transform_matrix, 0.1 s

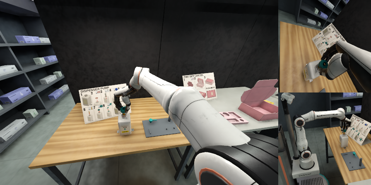R 545 178 969, 2 0 -100, 71 70 1, 35, tips 21 38 176, 33 94 178, 8 96 178, -14 62 79, -31 59 72. Base. Camera 31 144 1374, 87 -13 -48, -14 -99 0
matrix: -0.701 0.713 0.015 0.545 0.714 0.701 0.005 0.178 -0.007 0.014 -1.000 0.969; gripper: 0.035; thumb: 0.021 0.038 0.176; index: 0.033 0.094 0.178; middle: 0.008 0.096 0.178; ring: -0.014 0.062 0.079; little: -0.031 0.059 0.072
base: 0.000 0.000 0.000

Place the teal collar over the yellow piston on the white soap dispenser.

matrix: -0.700 0.714 0.015 0.546 0.714 0.700 0.006 0.179 -0.007 0.015 -1.000 0.965; gripper: 0.021; thumb: 0.022 0.056 0.171; index: 0.032 0.086 0.176; middle: 0.009 0.086 0.175
